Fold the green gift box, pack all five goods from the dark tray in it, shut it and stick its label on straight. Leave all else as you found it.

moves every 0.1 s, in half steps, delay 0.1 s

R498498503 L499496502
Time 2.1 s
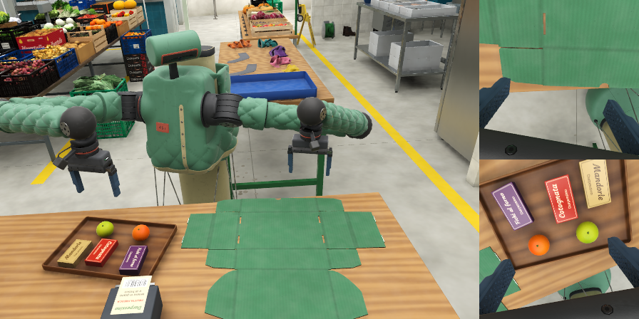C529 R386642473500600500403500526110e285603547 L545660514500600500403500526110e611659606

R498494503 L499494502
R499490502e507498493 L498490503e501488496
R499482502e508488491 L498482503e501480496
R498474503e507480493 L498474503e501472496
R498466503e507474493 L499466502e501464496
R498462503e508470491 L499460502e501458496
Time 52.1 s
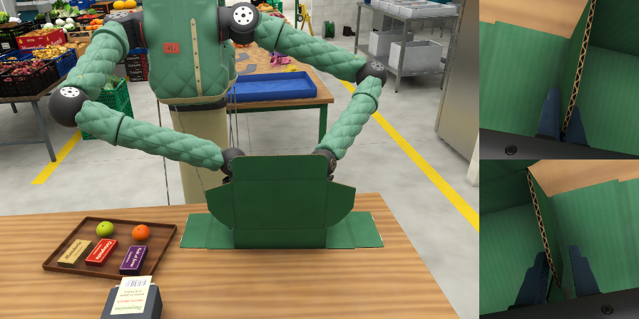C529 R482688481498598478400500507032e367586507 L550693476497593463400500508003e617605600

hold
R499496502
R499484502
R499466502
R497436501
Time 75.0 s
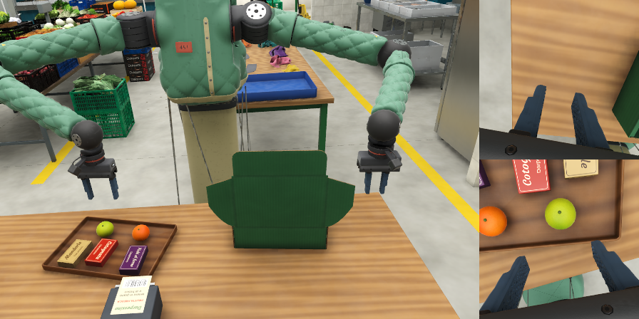C529 R377663496500600495400501510074e276564563 L589661482500600500400500509032e636587598

hold
hold
hold
hold
hold
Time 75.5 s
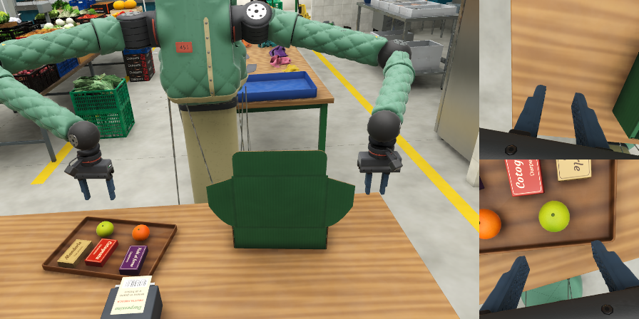C529 R374663496500600494400500510074e275564565 L589661481500600500400500509032e636587598

R499496504
hold
hold
hold
hold
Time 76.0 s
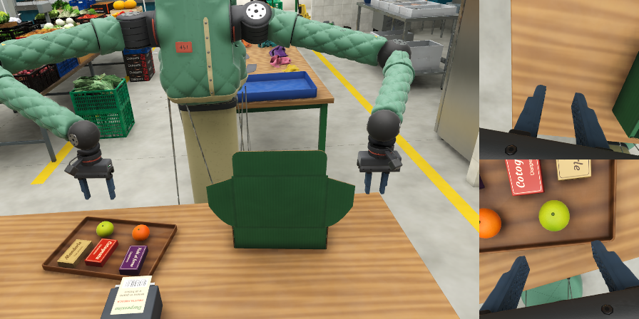C529 R374663497500600494400500510074e275564565 L589661481500600500400500509032e636587598

R497530482
R497564465500498500497
R497584463e534532454
R497584472500500500500 L498498499
R499574485
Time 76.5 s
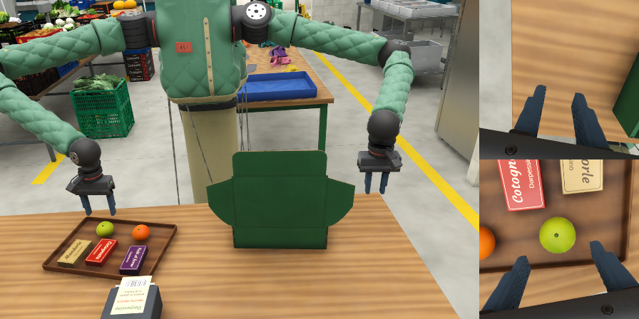C529 R374677490500600495400500509071e279569559 L589661481500600500400500509032e636587598

R499558497
R499544504
R497532503
R497518501500500500500
hold
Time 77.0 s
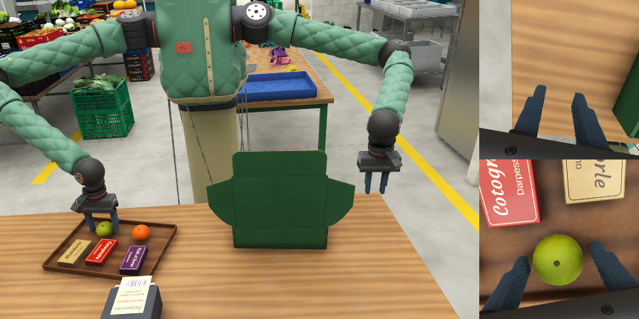C529 R374690489499600495400500509071e282575556 L589661481500600500400500509032e636587598

R499498502
R499498502500500500497
hold
hold
hold
R497498501500500500497
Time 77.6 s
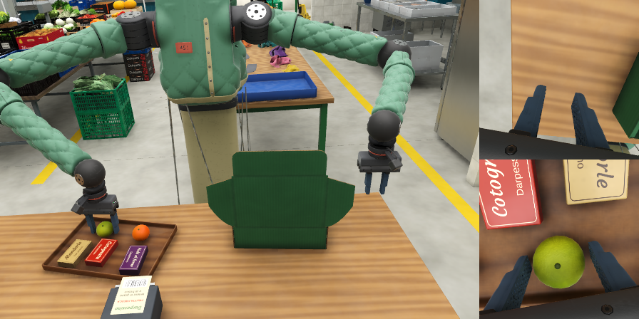C529 R374691488499600495400500509068e283576555 L589661481500600500400500509032e636587598

hold
R499498502500500500497
R499498504
R499498504498500499497
hold
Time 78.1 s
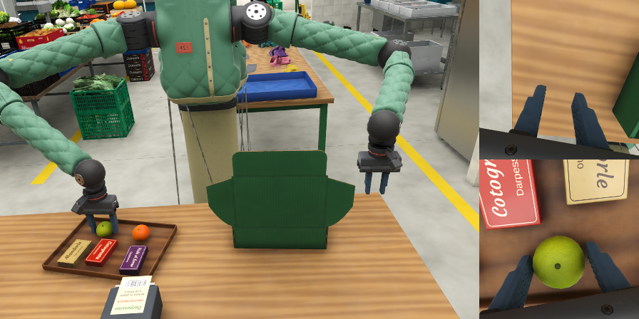C529 R374691488499600495400500509062e283576555 L589661481500600500400500509032e636587598

R497498501501500498497
hold
R497498501500500500497
hold
R499498502500500500497
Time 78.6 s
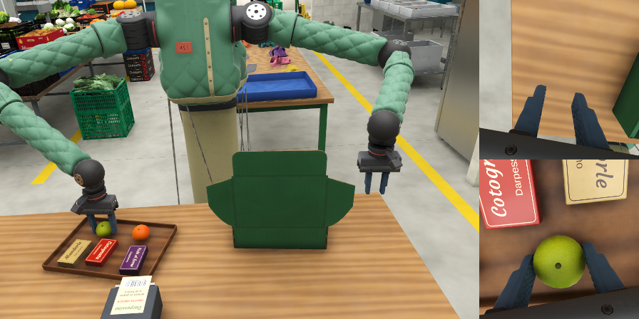C529 R374691488500600495400500509054e283576556 L589661481500600500400500509032e636587598

hold
hold
R499498502500500500497
hold
hold
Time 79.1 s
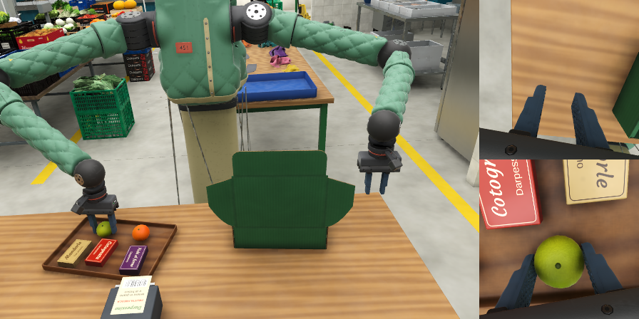C529 R374691488500600495400500509052e283576555 L589661481500600500400500509032e636587598

hold
R497474503
R497446501e499476497
R499410502e492464504
R508388502e490456505
R539390504e508462484
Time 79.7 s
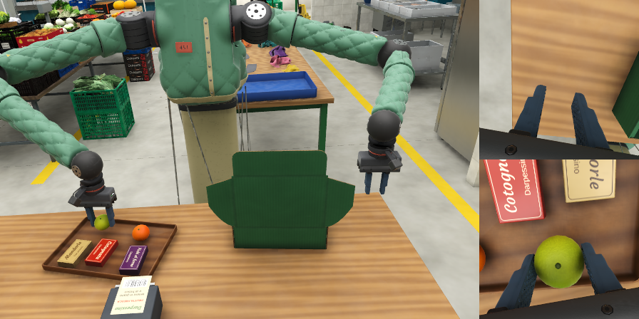C529 R374681488500600495400500509052e281571557 L589661481500600500400500509032e636587598

R574412505e531478456
R603452507e554498431
R618482505e574508415
R628496508e584512410
R627498510e589516414
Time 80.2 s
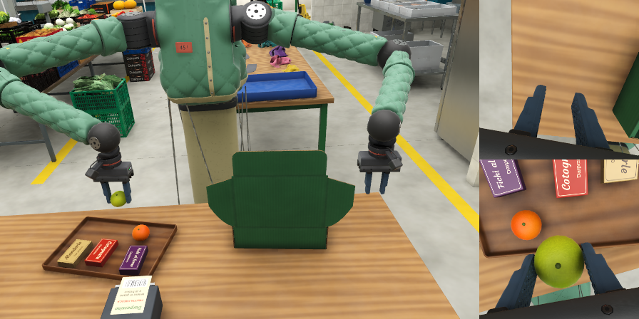C529 R396662489499600495400500509052e289566546 L589661481500600500400500509032e636587598

R623496511e594520419
R623496511e597516422
R625496509
R628498508
R624498507
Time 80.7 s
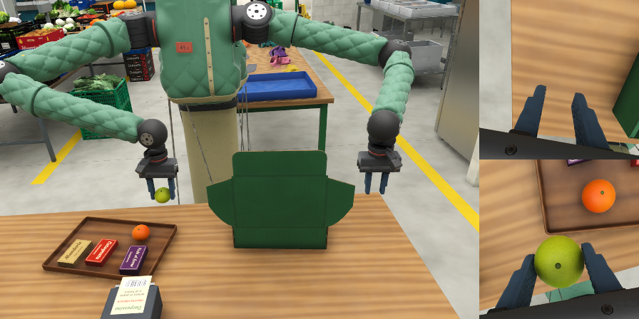C529 R430662491499600495400500509052e314569525 L589661481500600500400500509032e636587598

R623498509
R625496509e619514446
R625496510
R625496510
R623496509
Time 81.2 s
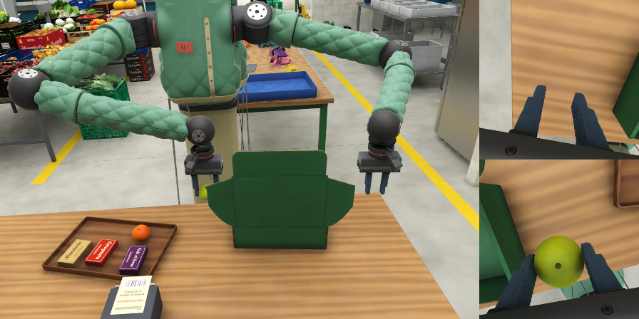C529 R464662493499600495400500509052e344573510 L589661481500600500400500509032e636587598

R625496509
R625496510
R625496510
R624496507
R624500507
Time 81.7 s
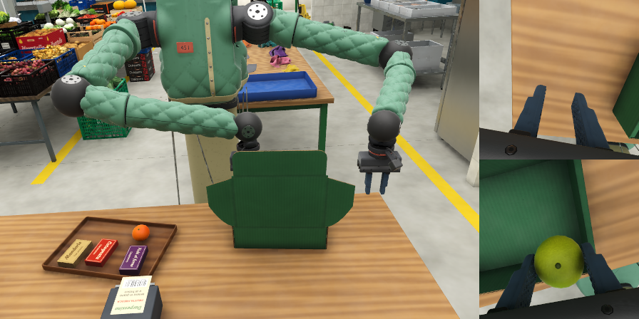C529 R499663495499600496400499509052e376577504 L589661481500600500400500509032e636587598

R620510508
R596542508
R570576506
R535588503
R508584502
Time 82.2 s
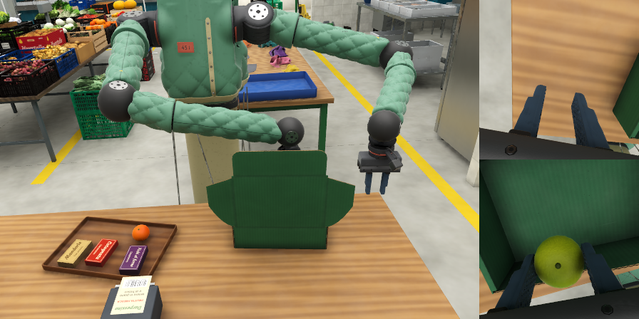C529 R527672496499600496400499509052e405585506 L589661481500600500400500509032e636587598

R496568501
R495554503
R497538503
R499522502
R499510502
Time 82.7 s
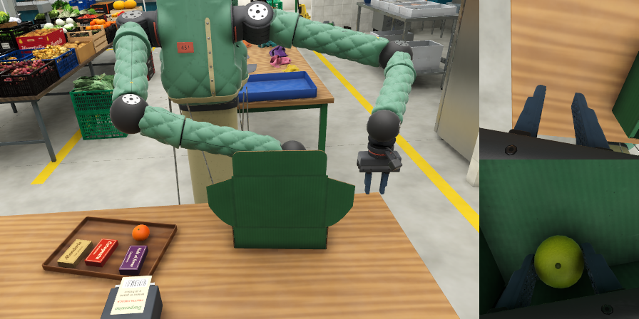C529 R529690496500600495400500509052e409595509 L589661481500600500400500509032e636587598

hold
hold
hold
R497496501
R497496501500500500515
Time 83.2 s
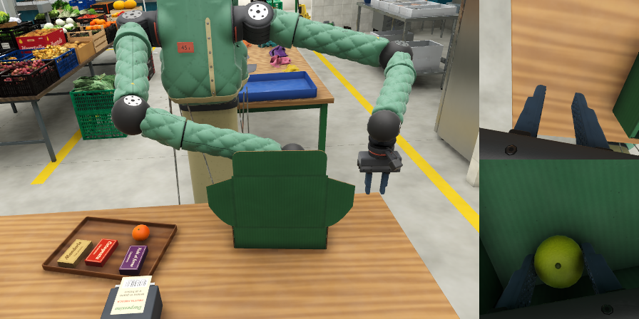C529 R529691496500600495400500509052e409596509 L589661481500600500400500509032e636587598

hold
hold
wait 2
R497494501
R497488501
R499466502
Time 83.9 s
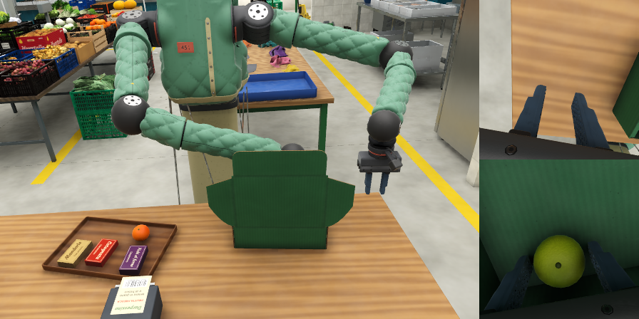C529 R529691496499600495400500509067e409596509 L589661481500600500400500509032e636587598

R497440503
R489406501
R477386501
R444396498
R413422497500500500503
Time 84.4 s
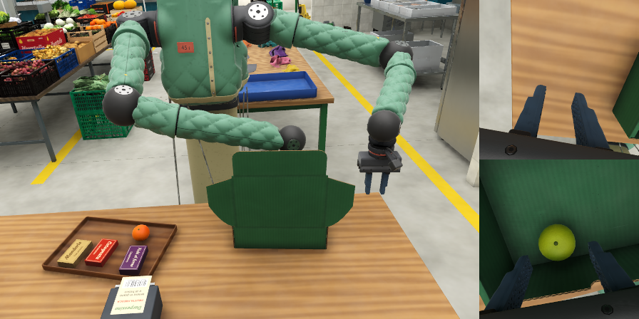C529 R528676496500600495400500509067e404585506 L589661481500600500400500509032e636587598

R386458494
R373482494
R369498495
R369500495
R371500496
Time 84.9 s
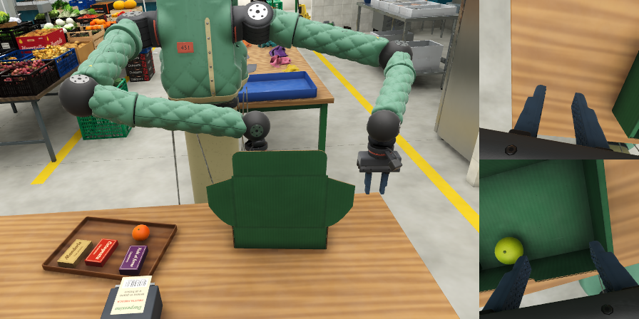C529 R498662494500600495400501509070e375577504 L589661481500600500400500509032e636587598

R373498494500500500503
R373498494
R371500496502500501504
R371500496
R373500494
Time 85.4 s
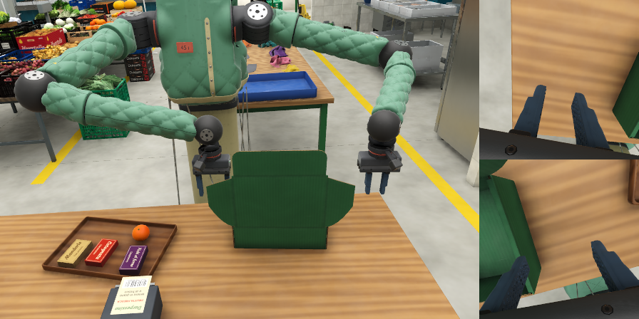C529 R463663493500600495400501509074e342574511 L589661481500600500400500509032e636587598

R370500493
R373500496e405488551
R371498496e406482555
R375498495e414488558
R370498493e414490564
